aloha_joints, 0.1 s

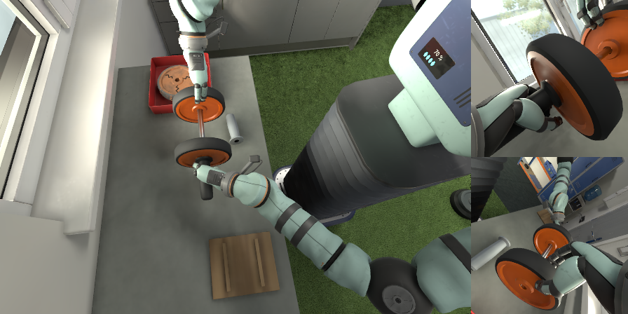R joints 65 62 -66 88 124 -63 -42, 521 -215 1039, 17 -8 -98, 9 99 -6, 27, tips 13 19 104, 18 58 105, 4 58 105. L joints 51 26 -70 75 -2 -27 100, 564 -33 930, 30 -46 -83, -85 28 -46, 0, tips 16 -29 105, 17 -35 76, 4 -25 65. Torso joints 365. Base. Camera 509 190 1521, -8 -38 -92, -97 23 -1
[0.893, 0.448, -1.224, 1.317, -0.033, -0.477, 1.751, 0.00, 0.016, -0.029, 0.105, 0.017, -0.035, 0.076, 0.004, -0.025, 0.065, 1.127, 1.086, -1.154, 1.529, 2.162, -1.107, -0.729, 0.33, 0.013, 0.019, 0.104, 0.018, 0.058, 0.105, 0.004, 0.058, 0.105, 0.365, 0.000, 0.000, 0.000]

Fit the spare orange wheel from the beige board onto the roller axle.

[0.895, 0.452, -1.225, 1.322, -0.027, -0.478, 1.751, 0.00, 0.016, -0.032, 0.105, 0.017, -0.034, 0.075, 0.005, -0.027, 0.056, 1.143, 1.057, -1.165, 1.535, 2.130, -1.093, -0.688, 0.15, 0.014, 0.038, 0.099, 0.017, 0.045, 0.101, 0.004, 0.050, 0.103, 0.365, 0.000, 0.000, 0.000]
